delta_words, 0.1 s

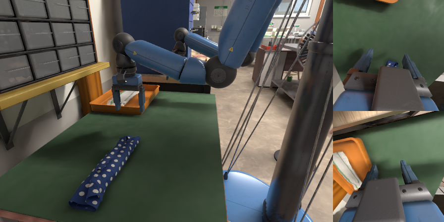R 42 260 1018, -15 99 3, 97 15 -19, 66. L -140 275 655, 0 100 1, 98 0 -20, 86. Base. Camera 1129, 0 41 91, 100 1 0

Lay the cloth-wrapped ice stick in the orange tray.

R right 26 near 1 tipnear 1 tipright 3 open 24 L left 3 down 3 near 52 tipaway 0 close 1
